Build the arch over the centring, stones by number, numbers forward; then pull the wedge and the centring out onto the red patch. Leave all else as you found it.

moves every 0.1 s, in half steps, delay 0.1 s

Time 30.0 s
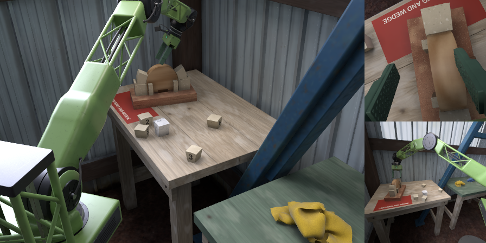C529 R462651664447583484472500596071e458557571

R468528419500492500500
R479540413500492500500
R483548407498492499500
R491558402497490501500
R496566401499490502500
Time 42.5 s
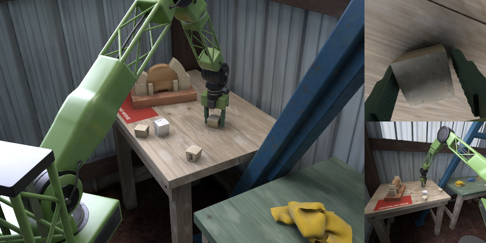C529 R528703600500600500589500454052e489545546

hold
hold
R500490500
R499480502500498500500
R490464508497490501500
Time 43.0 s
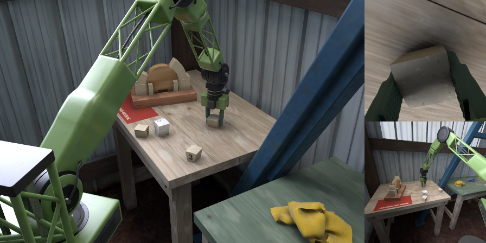C529 R528701600500600500589500454050e488544545

R479452515493480503500
R460440527489468503500
R443432538485456502500
R427428548479444503500
R418430552476436501500
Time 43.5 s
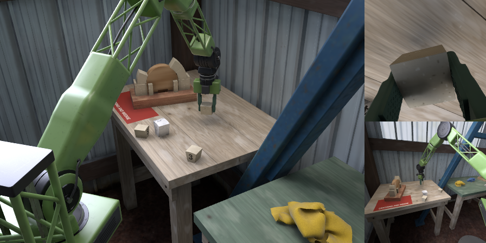C529 R516685608499599488599499487050e476538548

R411432555475430498500
R410432557474428496500
R412434558474428493500
R413436559474426488500
R413438563476424485500
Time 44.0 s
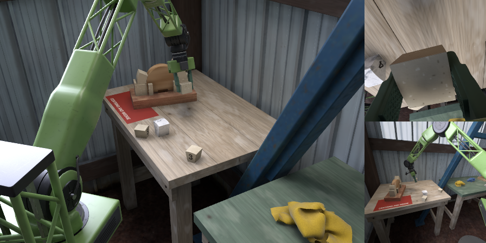C529 R492667624519593470586499552050e451536557

R415442567480424483500
R415446574482426479500
R417450580486428477500
R417458590490428475500
R420466594493430474500
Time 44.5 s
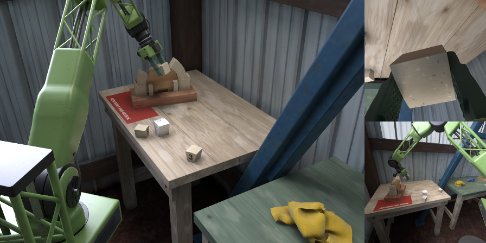C529 R470653645555582482533499594050e424535562

R426486598496434476500
R435504599498440477500
R451520585502450482500
R463530569503462488500
R482530543503476492500
